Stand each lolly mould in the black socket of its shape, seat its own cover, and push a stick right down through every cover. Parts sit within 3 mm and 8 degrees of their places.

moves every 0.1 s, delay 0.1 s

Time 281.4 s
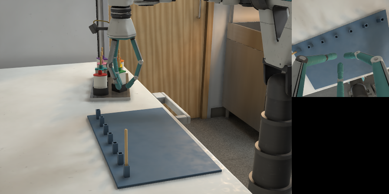C520 R483589523500600500555500584020t500484700i514508700m486508700e502526606

R510499423
R510499423
R509500424
R508504426
R508509432
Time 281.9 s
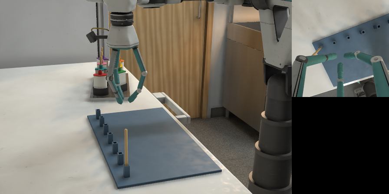C520 R486589493501600500554499584020t500484700i514508700m486508700e510524575

R507514448
R505517465
R503513482
hold
R501502498
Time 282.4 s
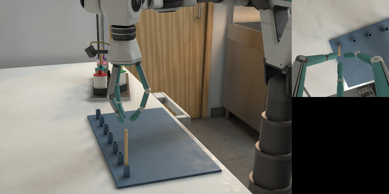C520 R488594476501600500554499584020t500484700i514508700m486508700e518525560

hold
hold
hold
R502499500
R502500500
R502505500
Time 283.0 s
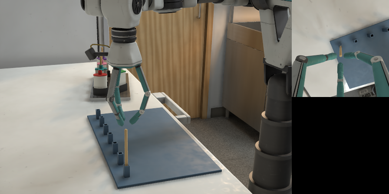C520 R488595476500600500554500584020t500484700i514508700m486508700e518526560

R502512500
R502519500
R502523500
R502523500
R502519500
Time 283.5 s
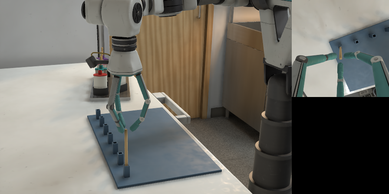C520 R488601476500600500555500584020t500484700i514508700m486508700e518528560

R502512500
hold
hold
Rt500503500i497499500m504498500
Rt500506500i495497500m506497500
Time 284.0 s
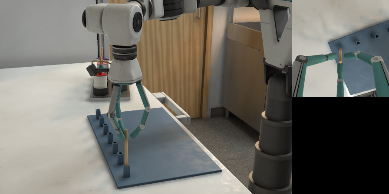C520 R488606476500600500555500584019t500485700i514508700m487508700e518531560

hold
Rt500506500i495497500m506497500
Rt500506500i495497500m506497500
Rt500506500i495497500m506496500
Rt500502499i496498498m504497498
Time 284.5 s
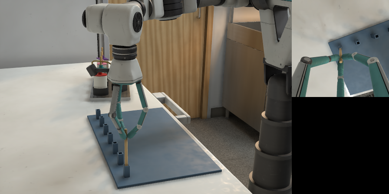C520 R488605476500600500554500584005t500492700i509505701m493505701e518531560

hold
R502498499t500502498
R502489499
R502478500
R501466502
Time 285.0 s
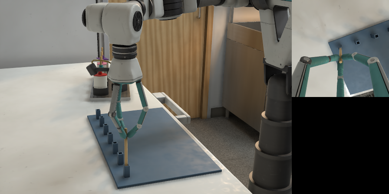C520 R488603476500600500555500584005t500491700i508505700m493504700e518530560

R500459507
R497458521
R493462538
R489470555
R487478566
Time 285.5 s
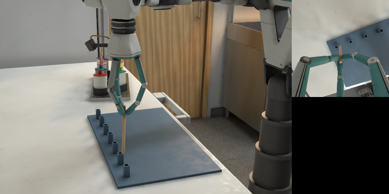C520 R486590483500600500555501584005t500491700i508505700m493504700e514524566

R486484571
R486486573
R486488572
R486489572
R486489572
